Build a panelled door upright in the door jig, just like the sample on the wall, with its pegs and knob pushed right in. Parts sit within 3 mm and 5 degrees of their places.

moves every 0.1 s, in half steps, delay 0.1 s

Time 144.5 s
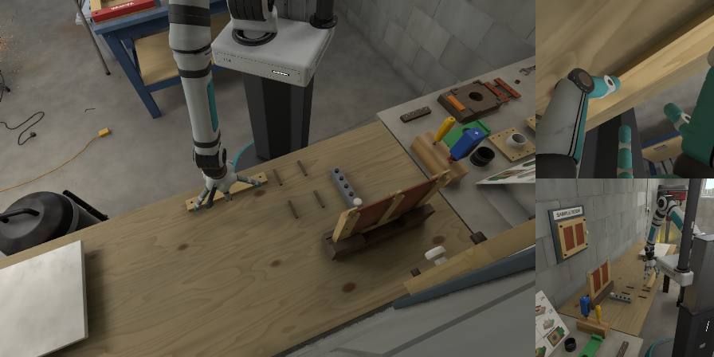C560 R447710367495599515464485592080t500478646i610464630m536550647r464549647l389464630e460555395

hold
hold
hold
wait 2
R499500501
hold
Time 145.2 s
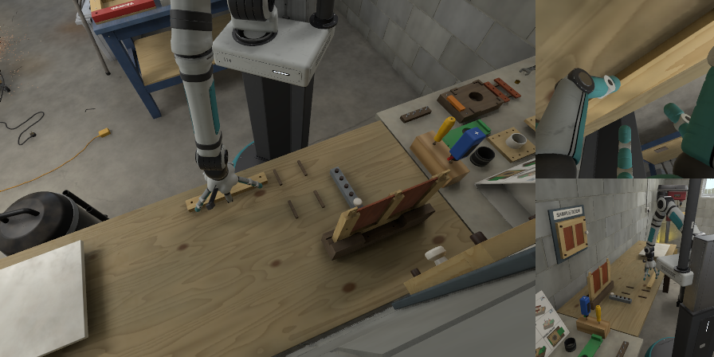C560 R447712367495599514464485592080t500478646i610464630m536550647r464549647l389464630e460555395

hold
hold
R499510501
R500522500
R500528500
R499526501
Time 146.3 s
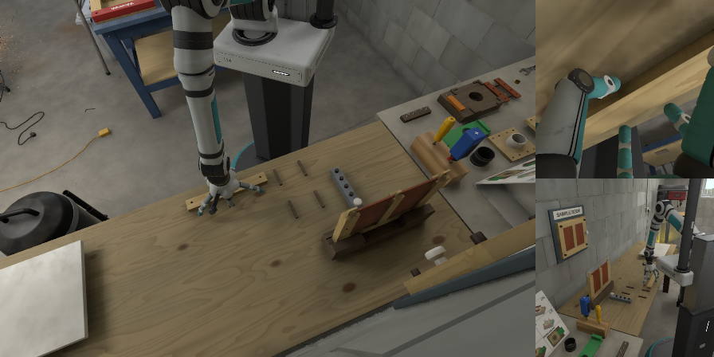C560 R447720367495599514464485592080t500478646i610464630m536550647r464549647l389464630e459562391

R500498503t500506501m495493500r506492500
hold
Rt500506501m495493500r505492500
Rt500506500m496494500r505493500
Rt500507499m496494500r504494500
Rm496494500r505493499
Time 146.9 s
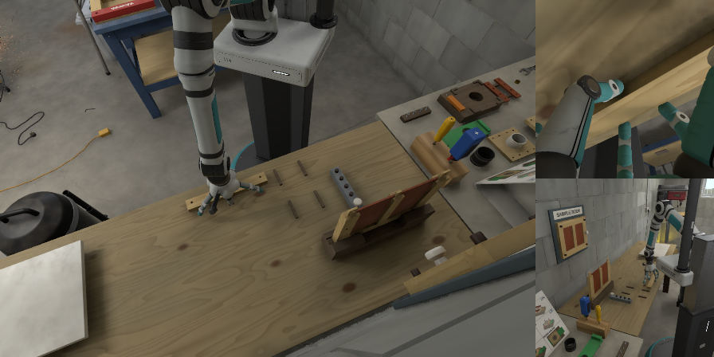C560 R447720367495599514464485592063t500485648i610464630m531542647r470542647l389464630e459562391

Rt500506499m496494500r505492499
Rt500508497m496493499r505492498
Rt500511495m496492499r505492498
Rt500513493m496491498r504491498
Rt500515491
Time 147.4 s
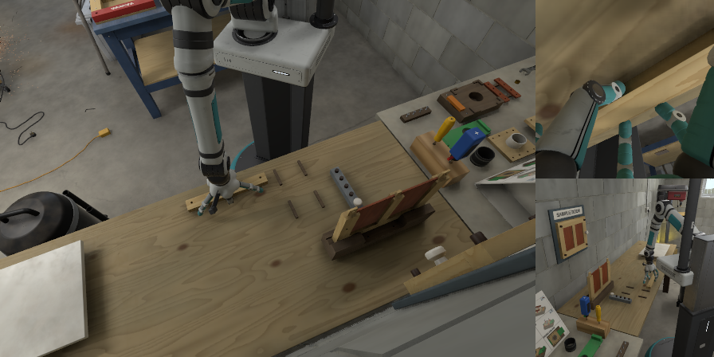C560 R447720367495599514464485592056t500488648i610464630m528539647r473539647l389464630e459562391

Rt500516490r503490498
R499494501
R500468503
R500436506496500499500
R503414514487498493500
R509408519481492491500
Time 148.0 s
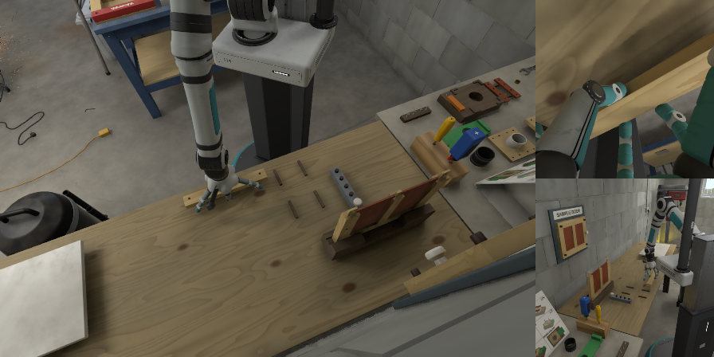C560 R447711367496599511464488593056t500489647i610464630m527541647r472540647l389464630e460556394

R530428514490458496500
R553452508503424503500
R561466502512410505500
R557470501514408508500
R552472502515408511500
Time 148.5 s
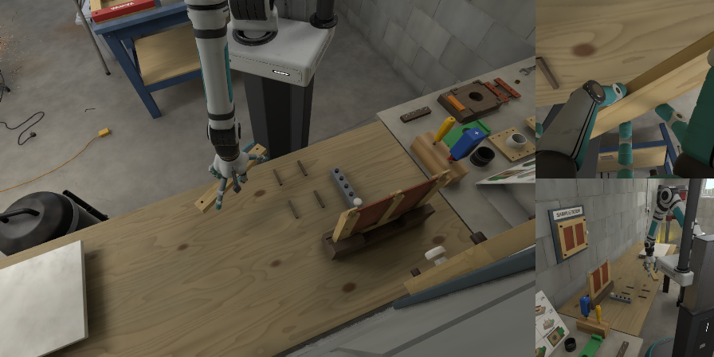C560 R457696369493600506424491565056t500489647i610464630m527541647r472540647l389464630e468541406

R548472501515408511500
R545472498515410514500
R544470494515412516500
R542468490516414518500
R539466487515416519500
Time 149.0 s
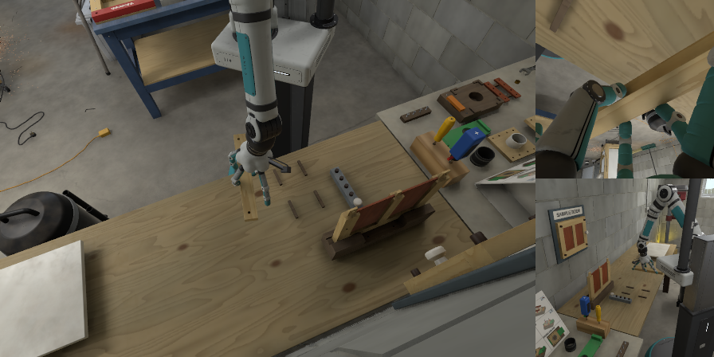C560 R470689368474596506405476481056t500489647i610464630m527541647r472540647l389464630e483537410

R539464484513416521500
R540462483514418524500
R540462477514420526500
R539462476514422526500
R541460473514422529500
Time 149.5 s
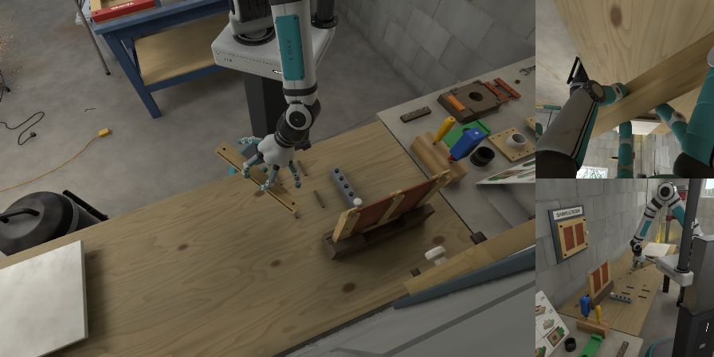C560 R482678362453587488463468413056t500489647i610464630m527541647r472540647l389464630e494534416

R541460473511424532500
R543460472510426534500
R544458470510426536500
R548458469510428539500
R551460468509430541500
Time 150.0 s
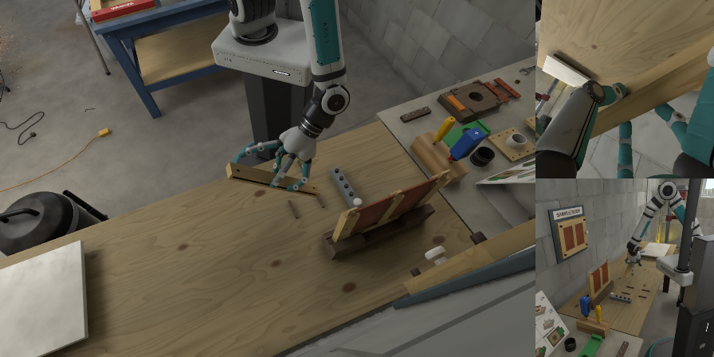C560 R494667352446573459540480411056t500489647i610464630m527541647r472540647l389464630e502532422

R553460470507432542500
R554458471506434544500
R557460471503434547500
R560462471502436548500
R561464475500438550500
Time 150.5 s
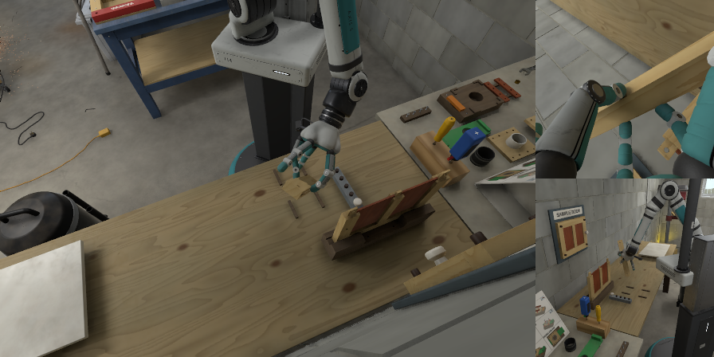C560 R510656342454555430588514454056t500489647i610464630m527541647r472540647l389464630e508532426

R561466478499440551500
R563470482498440552500
R563474485496442554500
R563478488494444557500
R565482492491444557500
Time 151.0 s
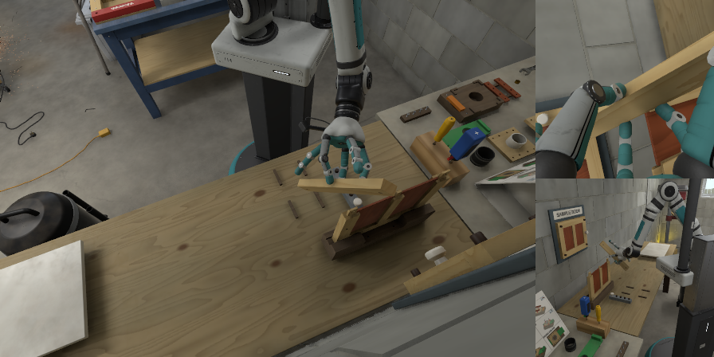C560 R529647336478536409580560504056t500489647i610464630m527541647r472540647l389464630e512533427

R569484499489444556500
R572484504486446556500
R577488511482446554500
R579492518481446553500
R580494525479448552500
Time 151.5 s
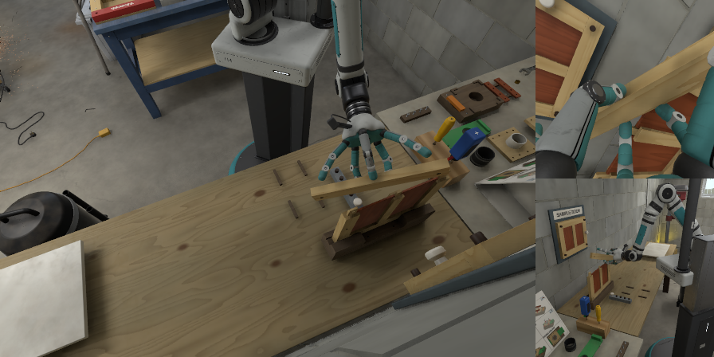C560 R551643336513521403528593524056t500489647i610464630m527541647r472540647l389464630e515536426

R576498524478452548500
R554510501484468529500
R529518475
R510514477499498501500
hold
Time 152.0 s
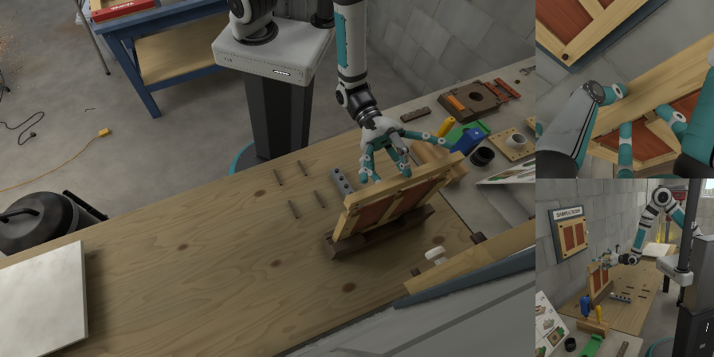C560 R567645336535515408494599514056t500490647i610464630m527541647r472540647l389464630e519540422

R496496502
hold
hold
hold
R499502499499500499500
R498504496496500499500
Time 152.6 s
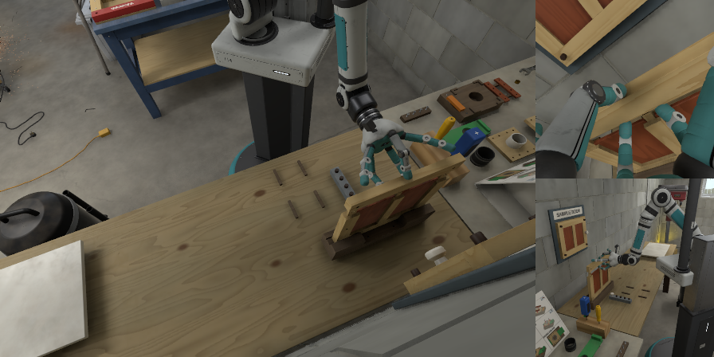C560 R567645336535515408494599514056t500490647i610464630m527541647r472540647l389464630e519541421

R500504497
R500504500497500500500
R497504503
R497504503
R499506501
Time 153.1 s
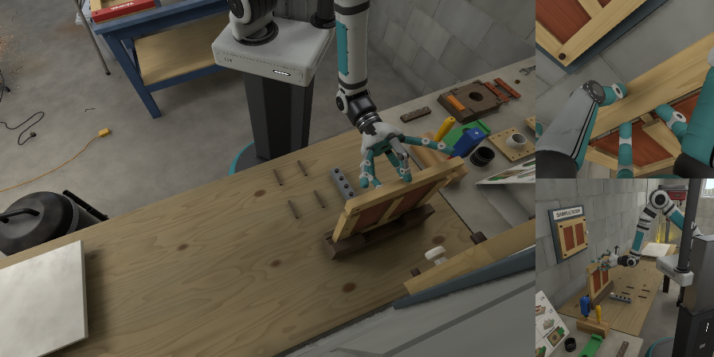C560 R567647335535513407494599511056t500490647i610464630m527541647r472540647l389464630e521543419

R499506501
hold
hold
hold
R499502501
R499504501
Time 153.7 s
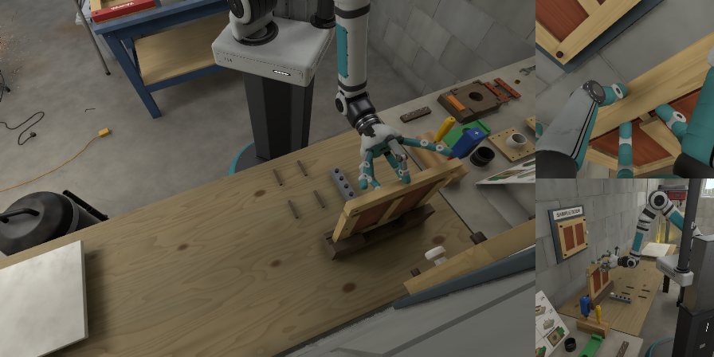C560 R567649335535513407494599511056t500490647i610464630m527541647r472540647l389464630e522544418

R497506503
R497506503
R500506503
R500506503
R497508503
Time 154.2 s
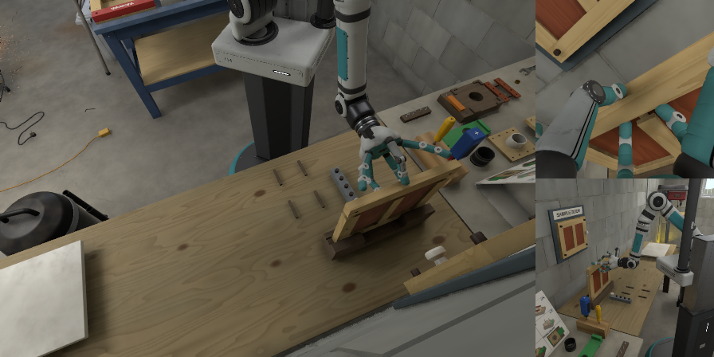C560 R567651335535513407494599511056t500489647i610464630m527541647r472540647l389464630e523546417

R497510503t500501500r503492499
R499512501t500503499
R499510501t500505498
R499508501t500510495m498494499r502495499
R499508501t500514492r501495499
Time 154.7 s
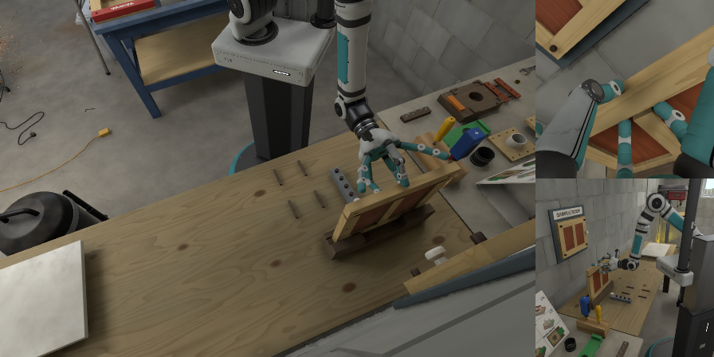C560 R567653335535513407494599511055t500485649i610464630m527537646r473537647l389464630e524548416

Rt500517490m499495499
hold
hold
hold
Rt500494499m505507500r495507500
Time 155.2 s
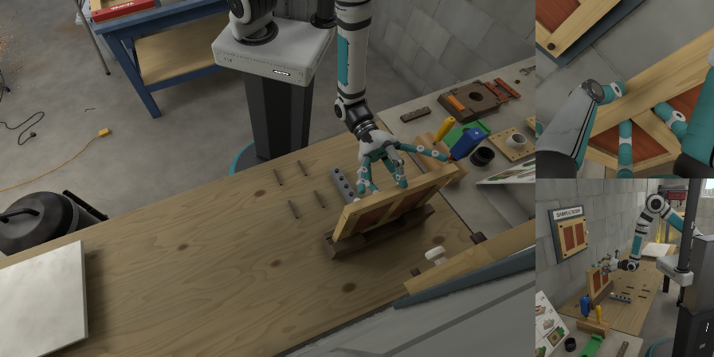C560 R567655335535513407494599511056t500488647i610464630m527540647r473539647l389464630e525549415

Rm506508501r494508501
hold
Rt500494499m505506500r495507500
Rt500492500m502501499r498502499
Rt500494500m500499499r500500499
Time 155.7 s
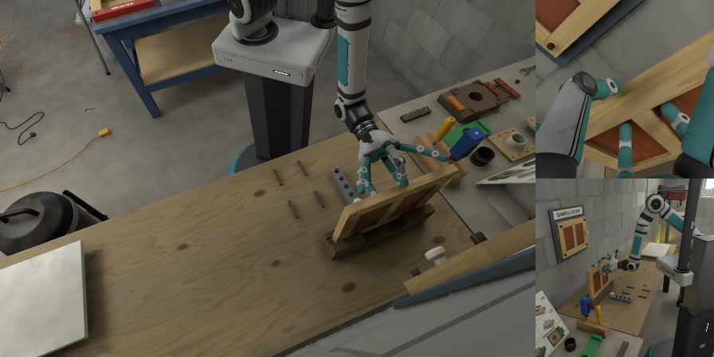C560 R567655335535513407494599511073t500482646i610464630m533547647r467547647l389464630e525549415

Rt500497502r501498500
Rt500500501
Rm499499500
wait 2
R493496510
R491496519
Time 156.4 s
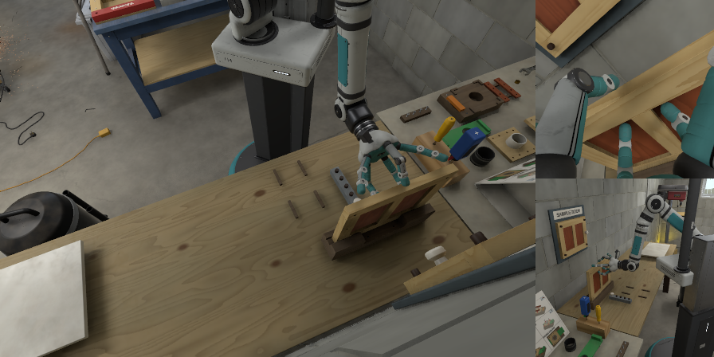C560 R567655335535513407494599511075t500476647i610464630m533546646r467546647l389464630e525549415

R490496529
R487496534t500501500m501500500
R486496533r499500500
R487498529
R492498517
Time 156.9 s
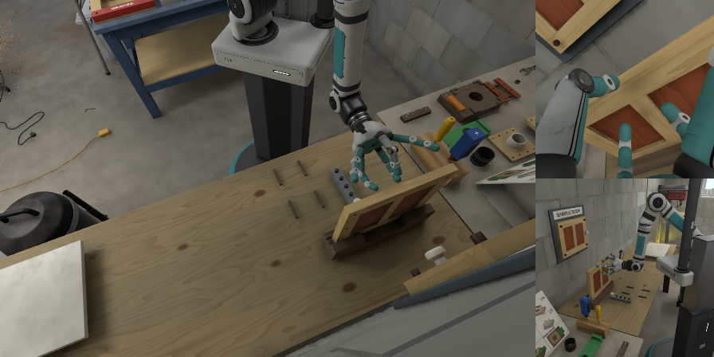C560 R564654343535513407494599511075t500477647i610464630m533546646r467546647l389464630e525547418

hold
R499498501
hold
R500498503t500495499i503499499m499499500r501499499l498500499
R507496510505510491500m497496500r503496499
R515494519512520484500m495493500r505493500
R524494533519530474500t500498500m493491500r506491500
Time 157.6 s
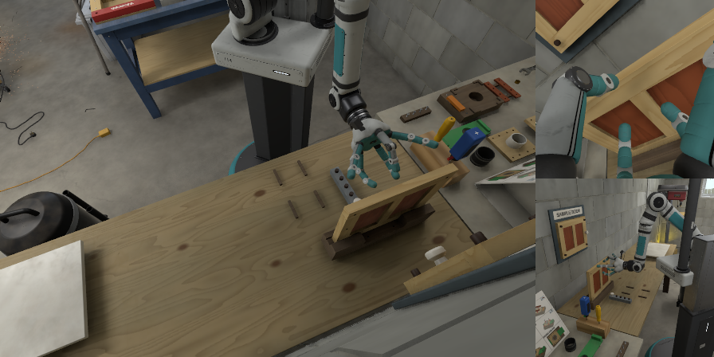C560 R564654345533513407497599513075t500474646i614463628m533545647r468545646l387463629e526546420

R521498542524540465500m493490500r507490500
R500504535525548461500m493490500r507490500
R475510521523554461500m493490500r507491500
R456516509520558461500m493490500r507491500
R448520503517558461500m493491500r507491500
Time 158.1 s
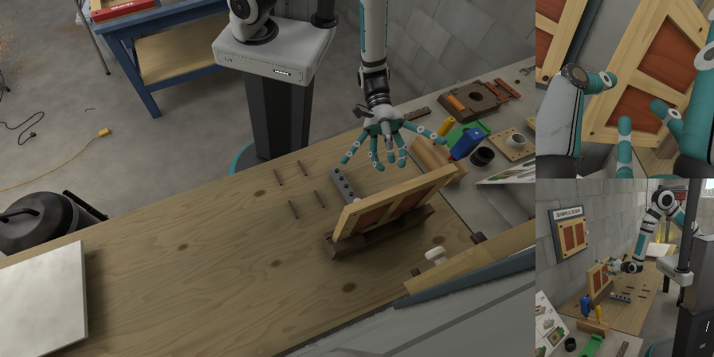C560 R565655353502527404536589526055t500472646i612463630m523532647r477532646l387464629e532543432

R445524503516560463500t500506498i500501500m497497499r502496499l502500502
R445528506516562463500t500500501i501500499m499499500r500499500l500500501
R448530509514562464500m499498500r501499500
R451530512514562464500t500501499i502499498m498497499r502497499
R458532516513562463500t500511495i499500501m493490496r507491496l503501503
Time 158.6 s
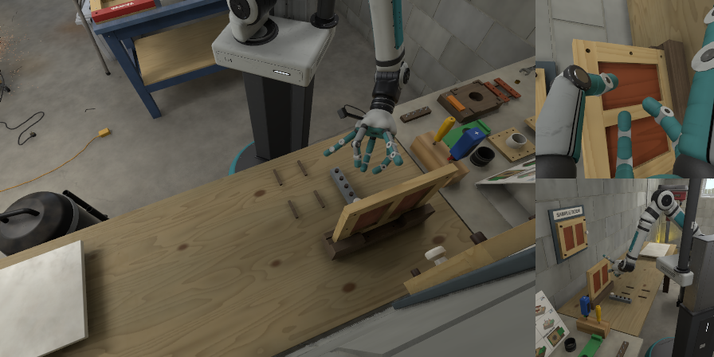C560 R550663355464547420575566505043t500473647i611464631m518525647r481525646l387463629e531543431

R465532520510562463500t500499500i502499497m499499500r501498500l499499499
R474534522510562463500i502499498
R485536522510564463500l498499498
R495536523508564461500i503499497
R506538522508562461500
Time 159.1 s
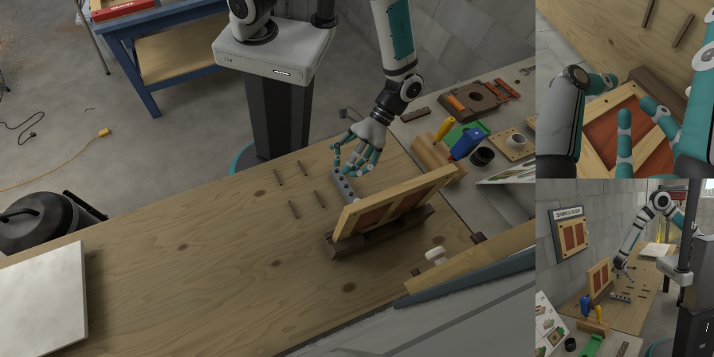C560 R541674361446571454584537460038t500473646i611464631m516522646r484522646l388463629e529545425

R516538521508562461500i501500499
R523538513507564460500
R531540502506564459500i502499498
R535544494504564457500
R535548480501566457500i502499498
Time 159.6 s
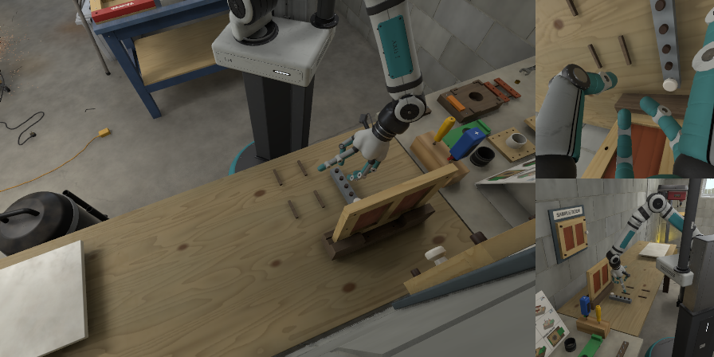C560 R547685366460591489555514417039t500472647i611464631m516523646r483522646l387463629e527548418

R530554465498566458500i501500499
R524556451496568458500
R518558443493566461500
R508556461495544476500
R499550486497518489500
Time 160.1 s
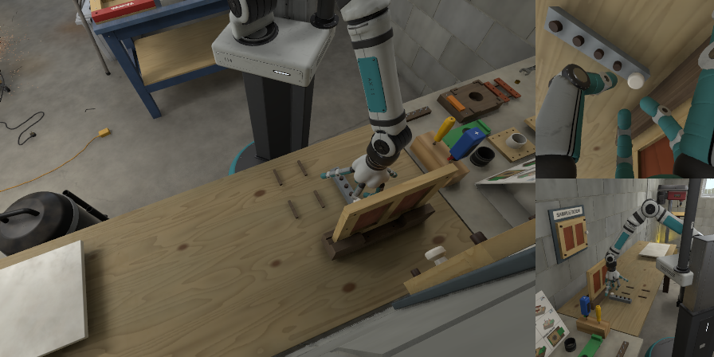C560 R557701355495600501496501400039t500472647i613463629m516523646r483522646l387463629e522557405

R499530499
hold
R499498504
hold
hold
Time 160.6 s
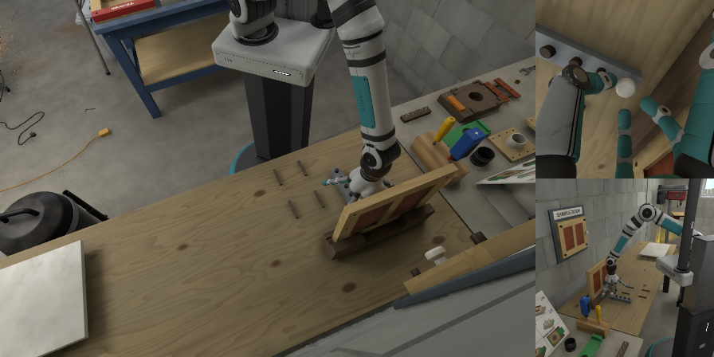C560 R557708353500600500488500401039t500472647i613463629m516523646r483522646l387463629e523562402

hold
R501506499
R501514496
R500520497
R499520501
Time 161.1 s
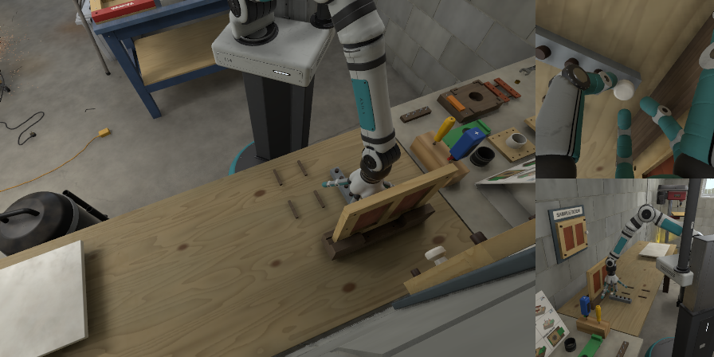C560 R558711352500600500488500401039t500472647i613463629m516523646r483522646l387463629e523564401

R499516501500500500500
R497512503
R497506503
hold
hold
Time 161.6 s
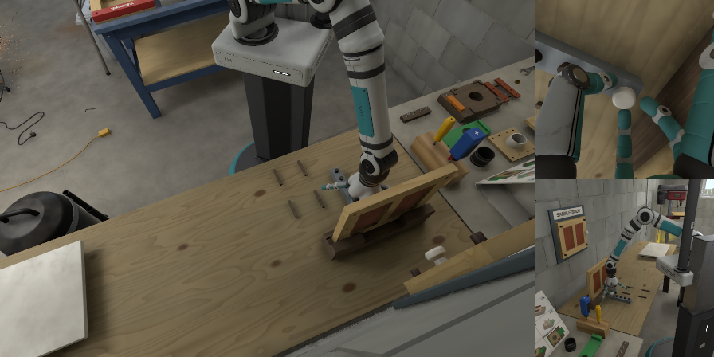C560 R557714352500600500488500401039t500472647i613463629m516523646r483522646l387463629e524567400

hold
R500498503t500504500m498498500r502498500
Rt500505500m496495500r504495500
Rt500505500m495492500r506493500
Rt500505500m498496500r503497500
Rt500505500m497496500r503496500
Rt500503499i499500501m499498499r501499499
Rt500506497i497501503m497495498r503495498l502501502
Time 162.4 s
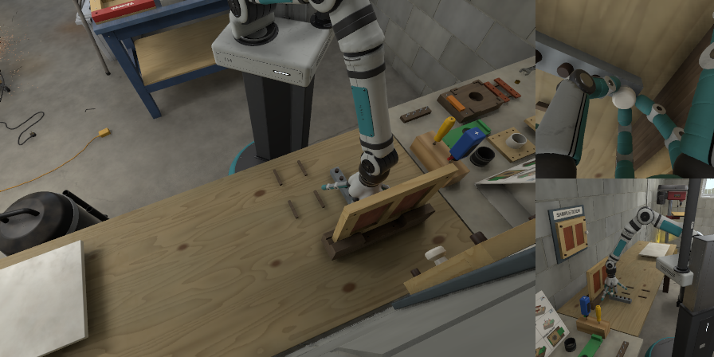C560 R558714352500600500488500401026t500479647i613463629m512517647r488517647l387463629e524567400

Rt500509494i494502505m495493495r505492495l505502505
Rt500510494i494502506m494493495l507503506
Rt500510495i494502505m494492495r506492495l507502506
Ri494502505m495493496l506502505
Rt500509496i494502505r506493496l506502505
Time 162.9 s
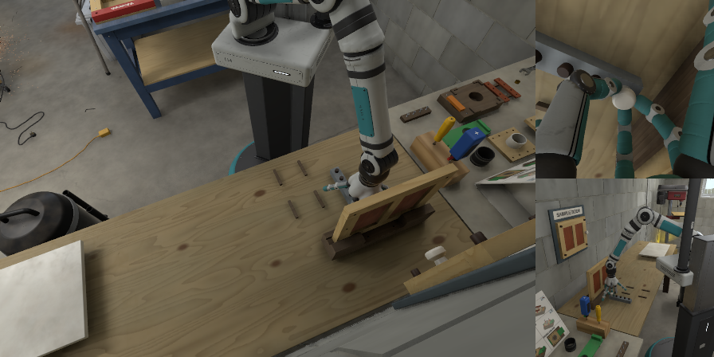C560 R558714352500600500488500401022t500481645i607465634m511515646r488516646l393466635e524567400

Ri494502505l506502504
hold
R499496501
R499492501l504501502
R499488501l505502503
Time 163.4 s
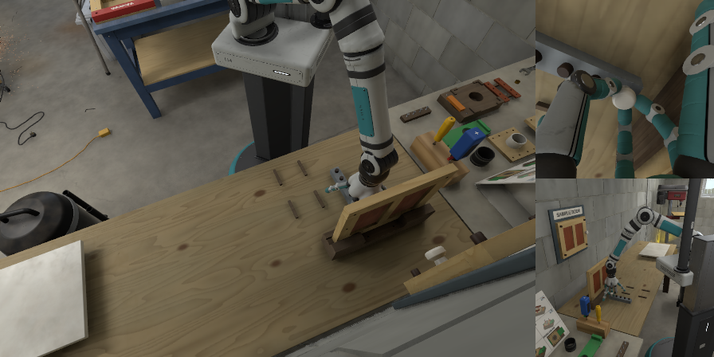C560 R558714352500600500488500401022t500481646i600468640m511515646r489516646l401468640e524567400

R499482504
R499478504l505502503
R499474501
R499470501
R499476501
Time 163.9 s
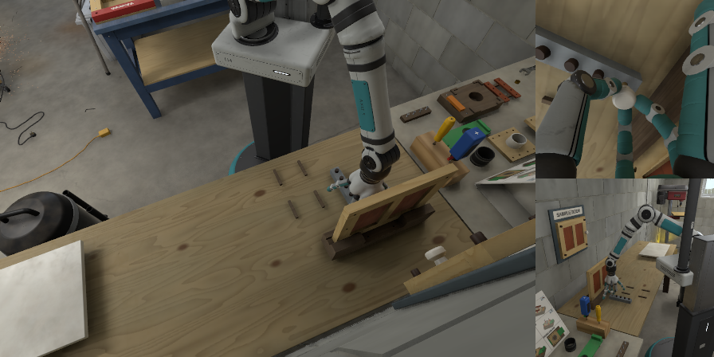C560 R557710352500600500488500401022t500481646i600468640m511515646r489516646l407470644e523564401

hold
hold
hold
R496472507497500497500
R491446516493500496500
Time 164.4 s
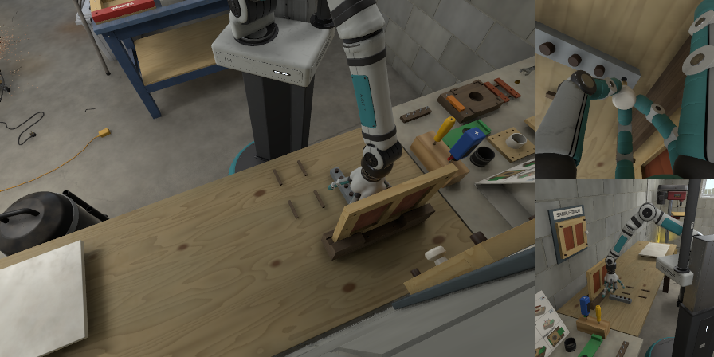C560 R557707352500600500488500401022t500481646i600468640m511515646r489516646l408470644e522562402

R480428528487500493500
R472422539483500489500
R470422544480500487500
R476424538477500484500
R497428506471500478500
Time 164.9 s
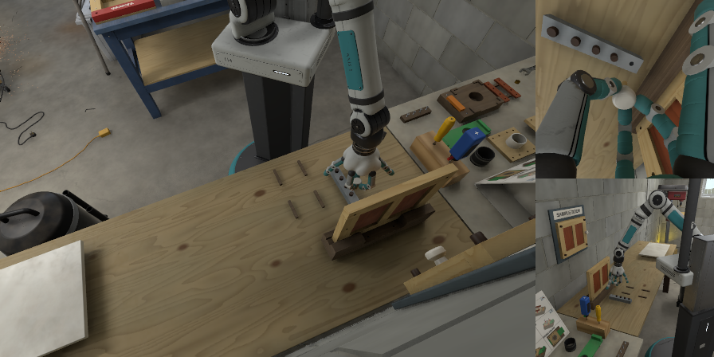C560 R553691358507599489488490401022t500481646i600468640m511515646r489516646l408470644e514542415

R520434472467500477500
R528452458472500480500
R526470464481500485500
R513484480490500493500
R503494494
